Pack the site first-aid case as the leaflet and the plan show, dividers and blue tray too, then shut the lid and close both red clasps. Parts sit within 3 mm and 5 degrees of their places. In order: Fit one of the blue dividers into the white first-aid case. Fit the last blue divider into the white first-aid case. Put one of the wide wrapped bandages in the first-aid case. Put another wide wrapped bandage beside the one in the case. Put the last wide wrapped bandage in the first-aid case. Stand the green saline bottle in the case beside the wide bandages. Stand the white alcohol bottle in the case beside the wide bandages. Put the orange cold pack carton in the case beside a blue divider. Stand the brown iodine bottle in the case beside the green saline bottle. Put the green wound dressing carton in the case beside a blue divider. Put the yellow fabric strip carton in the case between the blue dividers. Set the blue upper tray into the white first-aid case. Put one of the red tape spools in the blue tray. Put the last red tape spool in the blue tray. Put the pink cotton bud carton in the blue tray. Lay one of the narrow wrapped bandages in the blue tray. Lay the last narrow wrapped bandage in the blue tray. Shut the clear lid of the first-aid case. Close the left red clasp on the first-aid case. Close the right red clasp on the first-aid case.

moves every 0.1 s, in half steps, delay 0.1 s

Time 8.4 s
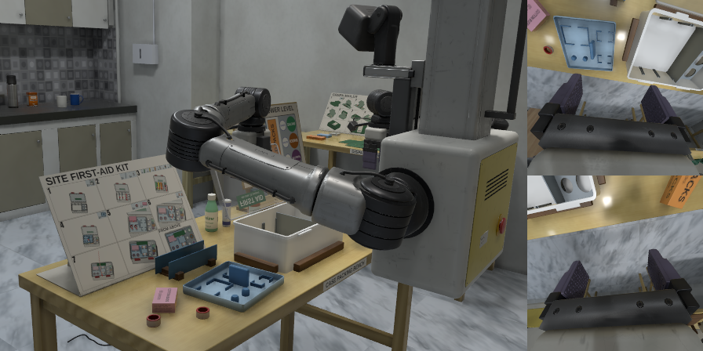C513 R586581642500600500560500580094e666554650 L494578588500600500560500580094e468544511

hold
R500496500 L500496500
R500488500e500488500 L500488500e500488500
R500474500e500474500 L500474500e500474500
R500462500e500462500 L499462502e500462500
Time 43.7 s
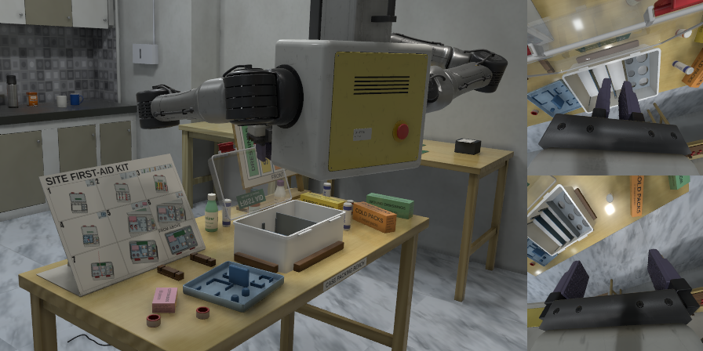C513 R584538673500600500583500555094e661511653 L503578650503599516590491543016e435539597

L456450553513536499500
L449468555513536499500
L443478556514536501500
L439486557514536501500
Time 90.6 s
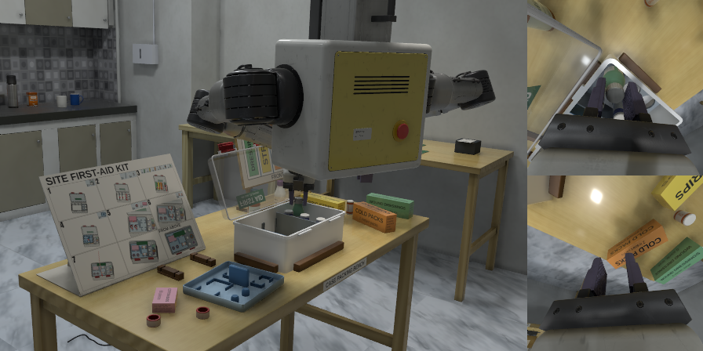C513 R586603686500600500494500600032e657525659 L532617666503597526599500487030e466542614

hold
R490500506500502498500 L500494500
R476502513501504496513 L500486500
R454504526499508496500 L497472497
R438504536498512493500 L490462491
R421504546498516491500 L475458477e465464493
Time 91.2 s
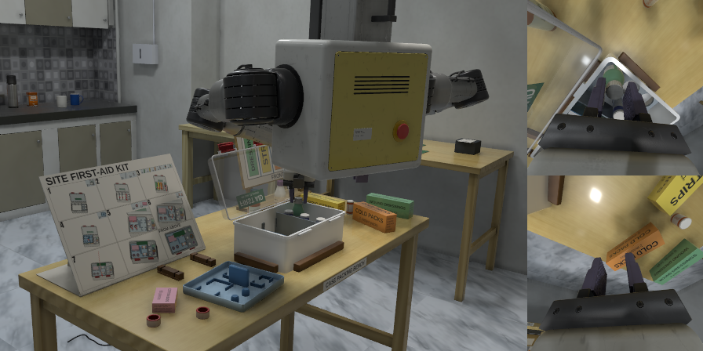C513 R582604688502600500497500600032e652525663 L532615665503597526599500487030e465540614

R409506552500518490500 L458460461502498500500e444458484
R405508553499518489500 L440464444
R405508551498518491500 L429470429502498500500
R405506553498518491500e385500542 L423472421502496500500
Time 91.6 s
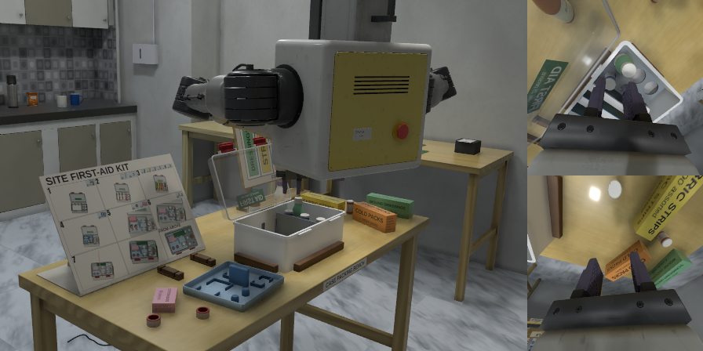C513 R564605698509600498509501600045e631524676 L524606658503596527599500488030e454533611

R405508553499518489500 L421472421
R404506555500518490500 L419472420502496499500e414464440
R405508553500518490500 L417472420e416464432
R405506553499518489500 L419472418502498500500
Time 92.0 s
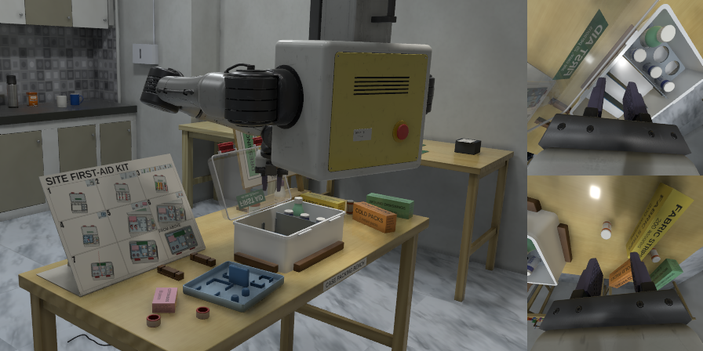C513 R544606709515599495523502597045e606526684 L508600642503596529600500490030e436527600

R407508551499516489500 L419474420500498500500
R414506547500516492500 L419474420502496500500
R428506540500514492500 L418476422e429472402
R449506531501510494500 L416482430502498500500
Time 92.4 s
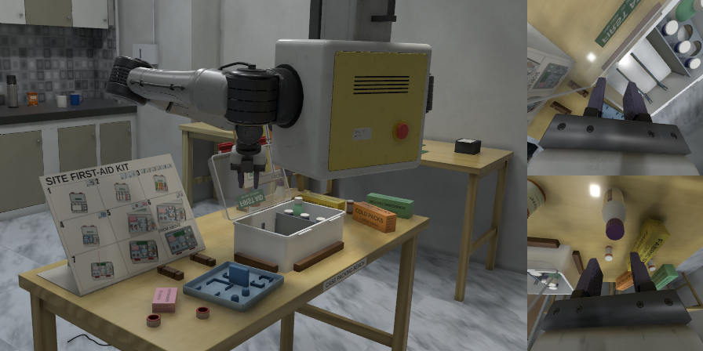C513 R525608720521597491535501594045e579532683 L491594625502595531600500492030e419521582

R468502521501506496500 L412494439500498500500
R487502511 L405510452500498500500
L400522463500498500500e458502385
L394532472e468504389
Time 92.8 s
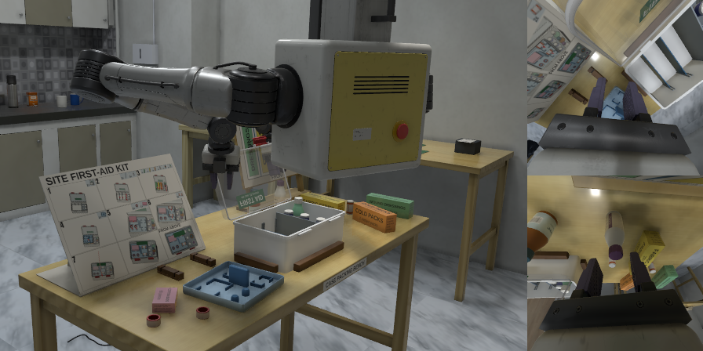C513 R517608724524597489540500592045e565536680 L473593612502595532600500494030e406518559

L394534478500498500500e476506397
L402536486502498500500e483522409
L416530491504496501500e490526425
L440524500e495520453
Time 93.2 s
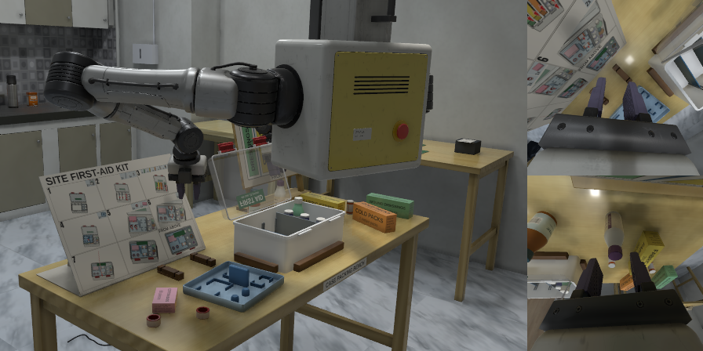C513 R517608724524597490540500592045e565536680 L451599607502595532600500495030e401521538

L462514505502496500500
L482506506
L493500502
hold
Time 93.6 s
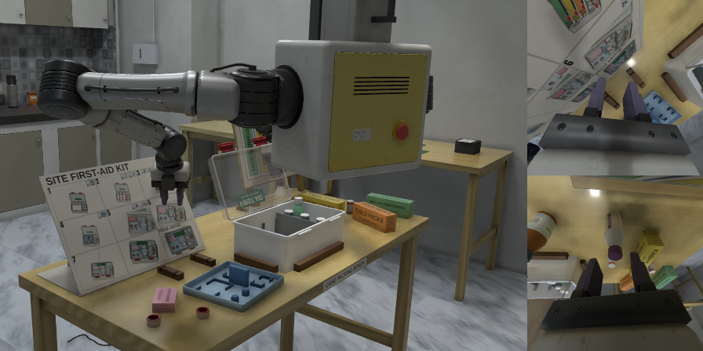C513 R517608724524597490540500592045e566536680 L442603608501594534600500497030e400523531

hold
hold
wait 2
R502508499500500500494
R505516497
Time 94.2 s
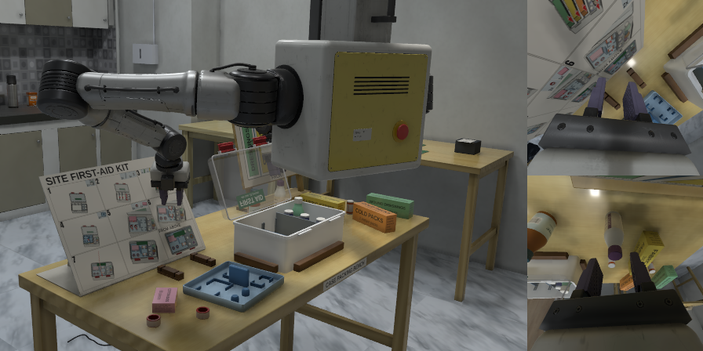C513 R517608724524597490540500592045e566536680 L442603608501594534600500497030e400523531

R510528494
R512536495
R512538495e500514498
R509530496
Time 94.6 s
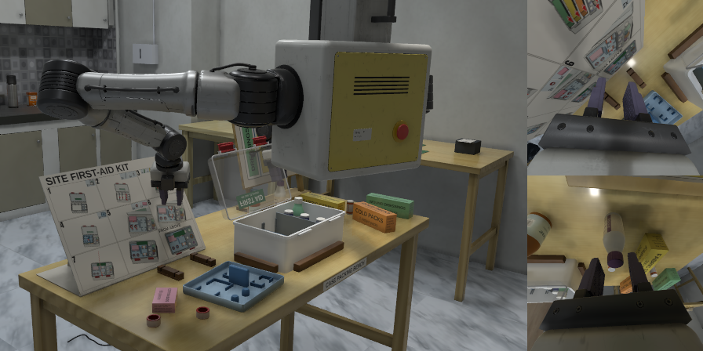C513 R519615723524597490540500592039e567539680 L442603608501594534600500497030e400523531

R504520499
R502512499
hold
hold
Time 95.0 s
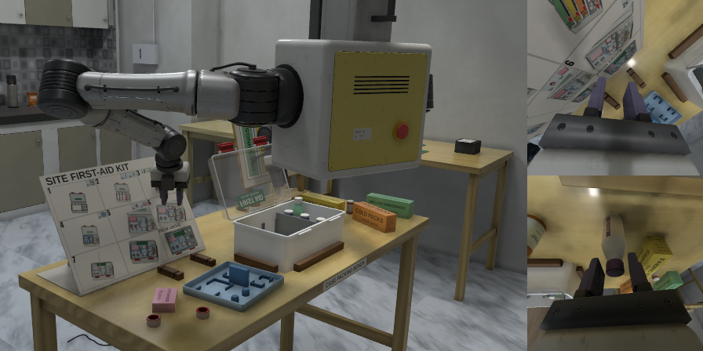C513 R520618723524597490540500592039e566541679 L442603608501594534600500497030e400523531

hold
R500500500500500500461
hold
hold
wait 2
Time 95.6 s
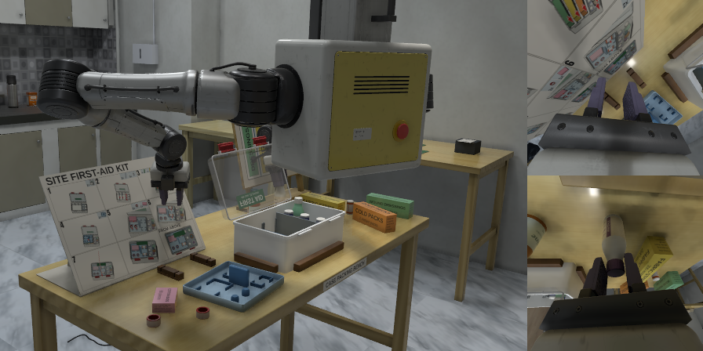C513 R520618723524597490540500592025e567541679 L442603608501594534600500497030e400523531

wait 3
R500496500
R500490498
R504474491
R507458481
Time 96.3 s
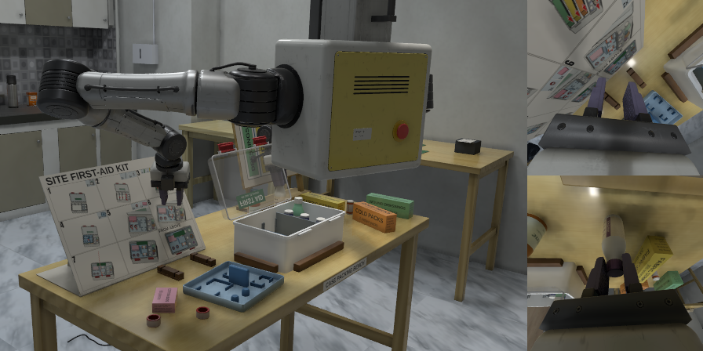C513 R520618723524597490539500592024e567540680 L442603608501594534600500497030e400523531

R513440466
R516428450
R521418439e566434516
R523416433e564432510 Le498500500
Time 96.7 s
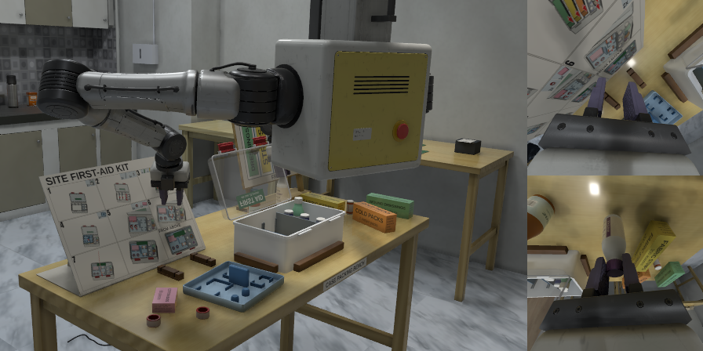C513 R522606716524597490539499592024e577531683 L442603608501594534600500497030e400523531

R523414432e561438505
R521414431e553444501
R522420429e550452498
R525430426498498500500e548456496
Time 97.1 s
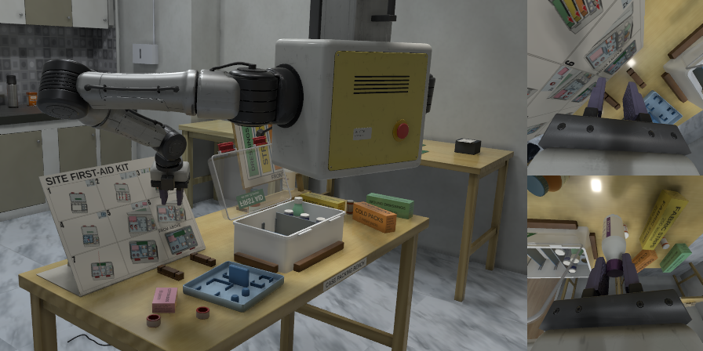C513 R527589702524597490539499592024e590518685 L442603608501594534600500497030e400523531

R530450419e547470495
R536472414e545480495
R540496407e547492495
R543510401e540500496
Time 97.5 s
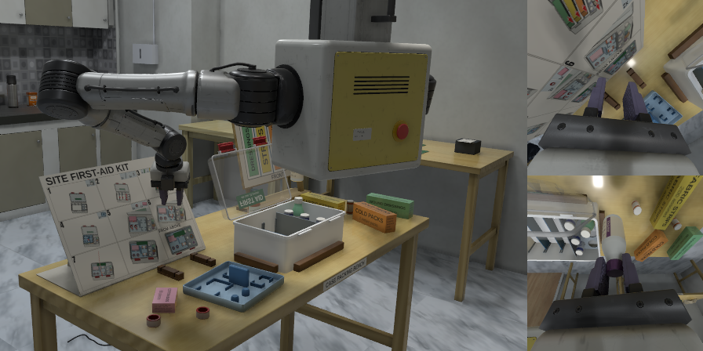C513 R533578686524597490538500592024e600511684 L442603608501594534600500497030e400523531

R543520399e534506496
R543522399e530506497
R544526406
R542534412
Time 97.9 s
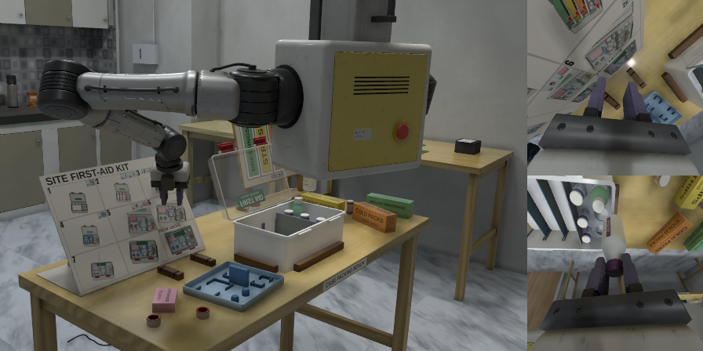C513 R542582665524597490539500592024e608512683 L442603608501594534600500497030e400524531

R541548428
R538562446
R533576467
R527580482e501544502
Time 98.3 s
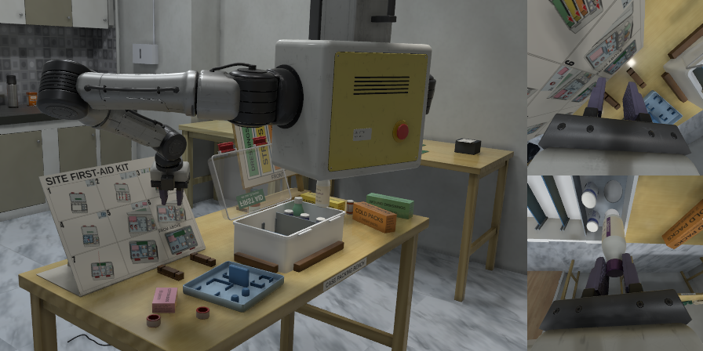C513 R550591650524597490539500592024e610518683 L442603608501594534600500497030e400523531

R521570491e500536500
R514552495e502526500
R507530498e500518500
R502514500e500508500
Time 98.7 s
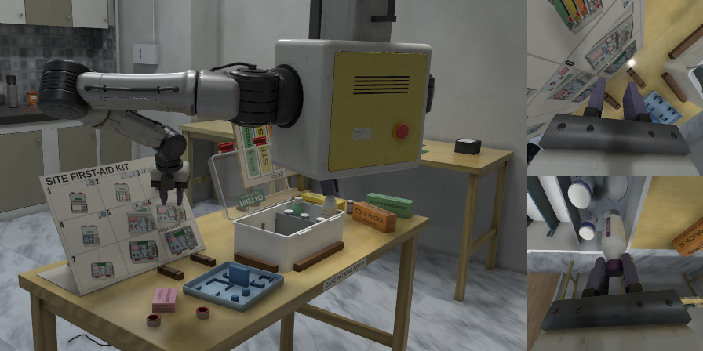C513 R555606647524597490539500592024e611526683 L442603608501594534600500497030e400523531

Re498504500
hold
hold
hold
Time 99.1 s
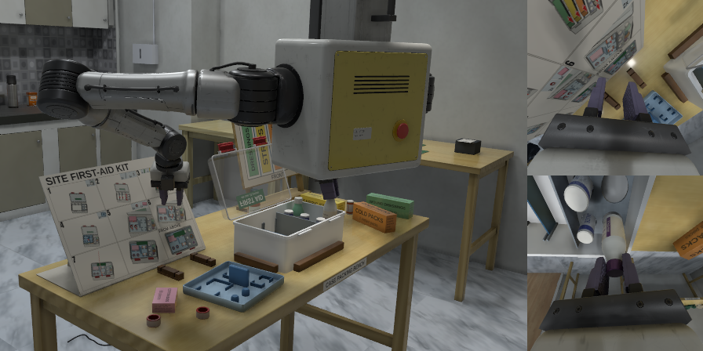C513 R555608647524597490539500592024e611527683 L442603608501594534600500497030e400523531

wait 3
R500500500
R500502500
R500506500
R500508500
